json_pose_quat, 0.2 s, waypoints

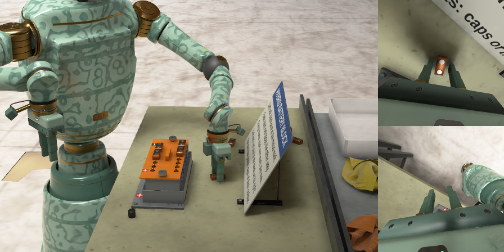R 459 -336 217, -1 0 -100, -100 -3 1, 31. L 544 186 14, 0 -1 -100, 92 -38 0, 38. Base. Camera 1807 -942 875, -72 58 -38, 63 78 -2
{"right": {"position": [0.459, -0.336, 0.217], "rotation": [0.002, 0.717, -0.697, -0.003], "gripper": 0.031}, "left": {"position": [0.544, 0.186, 0.014], "rotation": [0.004, 0.831, 0.556, -0.004], "gripper": 0.038}, "base": [0.000, 0.000, 0.000]}

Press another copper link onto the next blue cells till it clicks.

{"left": {"rotation": [0.005, 0.831, 0.556, -0.003]}, "base": [0.000, 0.000, -0.001]}
